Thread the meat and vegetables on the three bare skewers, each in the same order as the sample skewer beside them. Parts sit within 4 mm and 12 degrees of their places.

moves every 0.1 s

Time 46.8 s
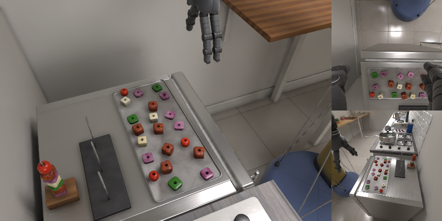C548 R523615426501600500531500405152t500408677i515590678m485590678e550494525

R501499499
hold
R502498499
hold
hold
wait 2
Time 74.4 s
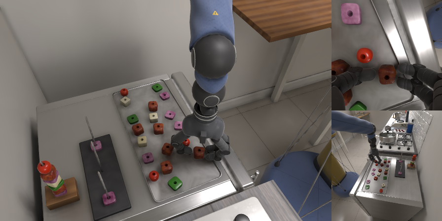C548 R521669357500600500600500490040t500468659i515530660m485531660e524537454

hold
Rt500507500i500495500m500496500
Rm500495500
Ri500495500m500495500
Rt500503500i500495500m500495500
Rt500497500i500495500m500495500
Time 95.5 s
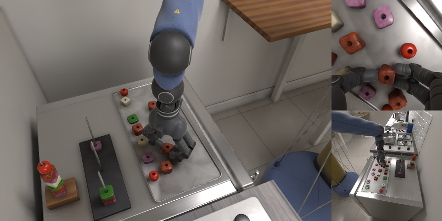C548 R497669360500600500589500453026t500474658i515523660m485523660e524538455

R498474499500499500500
R489464499500497500500e500479502
R479460500500494500500e501476498
R470462500500488500500e502476492
R465465500500482500500e503477489
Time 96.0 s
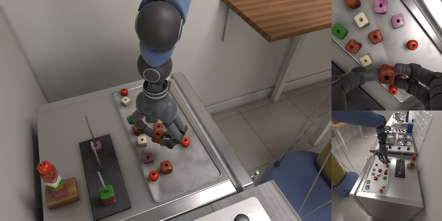C548 R488652360500600500593500463026t500474658i515523660m485523660e524526455

R461466500500479500500
R460469501501479500500
R460470500501480501500
R460469500500480501500
R460469500500479501500
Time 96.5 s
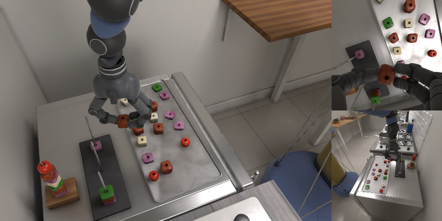C548 R465635361501600500600499503026t500474658i515523660m485523660e527515446

R460470501500480501500
R462472500501482501500e507492461
R465473500501485501500e508495459
R473478499500490501500e507500465
R482486500500495501500e505507473
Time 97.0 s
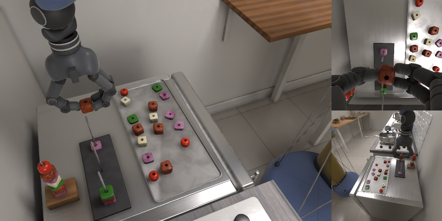C548 R445621361501600500595499532026t500474658i515523660m485523660e530509429

R492492501
R499497501
hold
hold
hold
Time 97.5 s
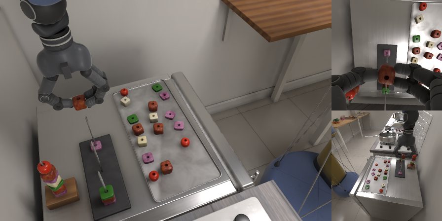C548 R441619362500600500594500534026t500474658i515523660m485523660e531509426

hold
hold
R503499500
hold
hold
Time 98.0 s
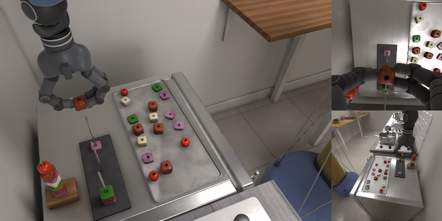C548 R442619361500600500594500534026t500474658i515523660m485523660e531509427

hold
R502510501
R502521503
R501523503
R501518501
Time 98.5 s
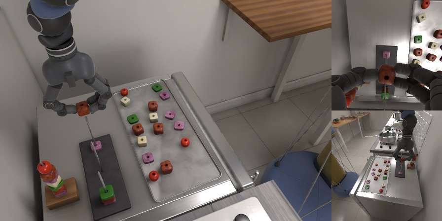C548 R441626363500600500594500534026t500474658i515523660m485523660e530513427

R502513499
R503509499
R503507500
R502509500
R502515500
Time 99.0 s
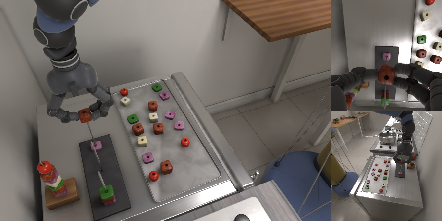C548 R441633363500600500594500534026t500474658i515522660m485522660e529518427

R502522499
R502530499
R502535500
R502536500
R502532499
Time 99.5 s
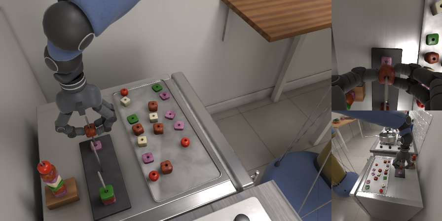C548 R441651362500600500594500534026t500474658i515522660m485522660e528529425

R502521500e501527491
R502512500e500522492
R502505500e502515492
hold
hold
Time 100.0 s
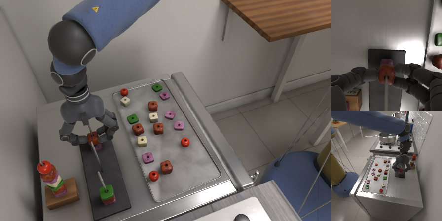C548 R441658362500600500594500534026t500474658i515523660m485522660e528536424

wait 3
R502498500
hold
hold
Rt500502499i500499500m500498499
Rt500500501i500499500m500499500
Rt500498500i500502500m500502500
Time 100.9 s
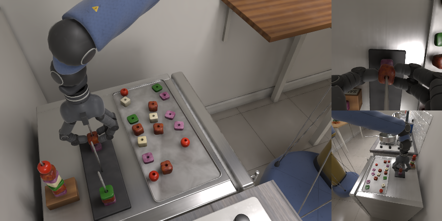C548 R441658362500600500594500534027t500473659i515523660m485523660e528536424

Rt500497500i500503500m500503500
Rt500496500i500504500m500504500
Rt500494500i500507500m500508500
Rt500496500
hold
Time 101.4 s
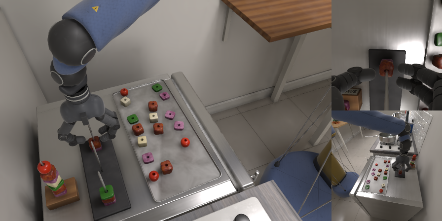C548 R441658362500600500594500534041t500467658i515530660m485531660e528536424

Ri500502500
hold
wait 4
R502494503
R503486509
R507483520
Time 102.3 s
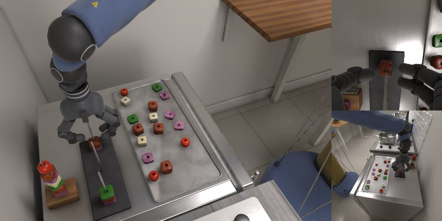C548 R441656364500600500594500534042t500467658i515531660m485532660e527533427

R511487533
R518494537
R527498532
R533499529500498499500
R535501534500495499500
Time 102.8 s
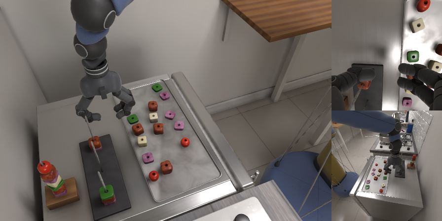C548 R453653382499600500594501535042t500467658i515531660m485532660e525525456

R533501539500494499500
R531502542500493499500
R530503543500493499500e506494546
R529503543501493499500
R529502544501492499500
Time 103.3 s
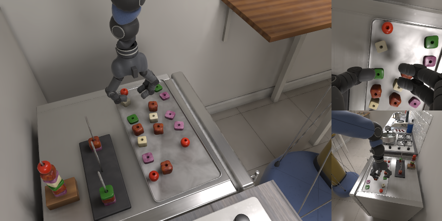C548 R470655405499600500588501547042t500467658i515531660m485532660e528520485

R529503543500492499500
R528502541500494499500
R527502540500494499500
R524502534501495499500e511499531
R518501525e509498523
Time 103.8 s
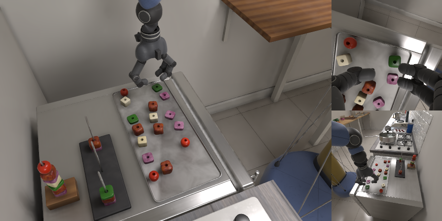C548 R485657428500600499582500558042t500467658i515531660m485532660e535518509

R511499513
R505499505500500500500
hold
hold
hold
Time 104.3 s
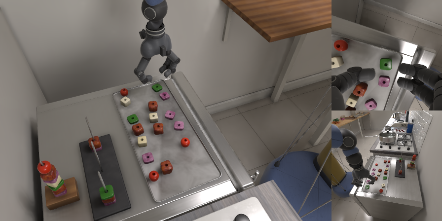C548 R487657431500600499582501558042t500467658i515531660m485532660e537518513

R500510499t500502500i500499500m500499500
R499522498t500504499i500498499m500497499
R500524498t500502500i500499500m500499500e495523495
R501520498t500502499i500498499m500498499e497528500
R501514499t500503499i500497499m500497499
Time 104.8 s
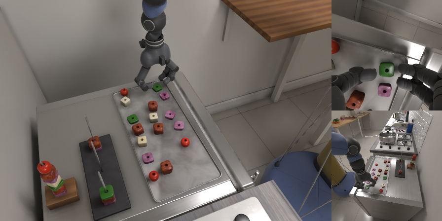C548 R487667431500600500582500558038t500470658i515530660m485530660e535526512

R502509500
Rt500499501i500500501m500499500
R501499499t500500501i500499500m500499500
Rt500499501i500500501
Rt500502500i500498500m500498500
Rt500500501i500500501m500500501
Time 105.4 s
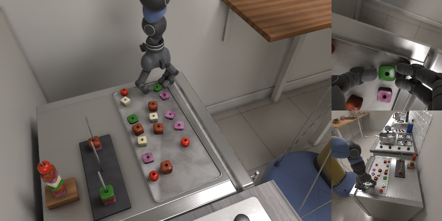C548 R487670431500600499582500558033t500471659i515527660m485527660e535529512

hold
Rt500499500
R501498499
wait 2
Rt500504500i500495500m500496500
Rt500505500m500495500
Ri500495500m500495500
Rt500503500i500495500m500495500
Rt500498500i500499500m500499500
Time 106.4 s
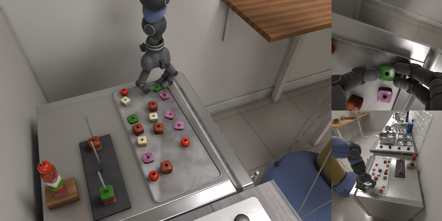C548 R487670431500600499582500558026t500475659i515523661m485523661e535529512

Rt500500499i500498499m500498499
Rt500501498m500498498
Rt500504499i500497499m500497499
hold
Ri500497499m500497499
Rt500504499
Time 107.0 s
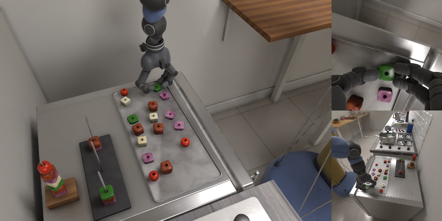C548 R487670431500600499582500558025t500475658i515522660m485523660e535529512

R501497499
R501487499
R499475497
R495466488
R490465479
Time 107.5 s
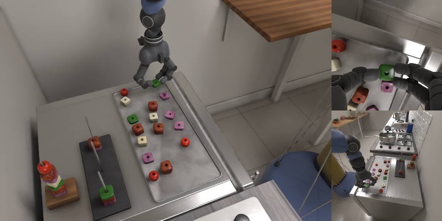C548 R485661429500600499582501558025t500475659i515522660m485523660e536524512

R482467470501502500500
R478470463501504499500
R477474461501504500500e488491458
R476475460500504500500e489491456
R477476461500505500500e491493458
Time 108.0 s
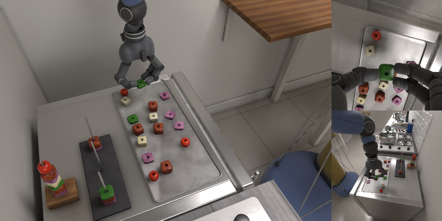C548 R473646410501600500585499553025t500475659i515522660m485523660e530518493

R477476460500505501500
R477477461500504501500
R476477460500504501500
R477477459500504501500
R478477460500504501500
